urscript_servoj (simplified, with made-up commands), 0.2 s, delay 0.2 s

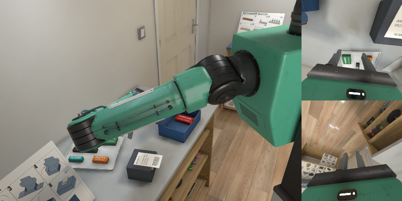R joints 36 68 -71 130 33 -69 68, 436 -301 938, 38 0 -92, -1 100 0, 26. L joints 26 72 -52 118 47 -79 98, 458 443 938, 17 22 -96, -79 61 0, 66. Torso joints 787. Base. Camera -440 587 1649, 83 -23 -52, -31 -95 -7
right: servoj([0.6338, 1.1892, -1.2438, 2.2756, 0.5834, -1.2018, 1.1912])
right: rq_move(195)
left: servoj([0.4558, 1.2582, -0.8990, 2.0562, 0.8255, -1.3756, 1.7178])
left: rq_move(102)
set_torso([0.787])
set_base([0.000, 0.000, 0.0000])

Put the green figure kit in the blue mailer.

right: servoj([0.6335, 1.1900, -1.2438, 2.2770, 0.5824, -1.2024, 1.1921])
left: servoj([0.5484, 1.1716, -0.8450, 1.7024, 0.9013, -1.3634, 1.5705])
set_base([0.000, 0.000, 0.0003])
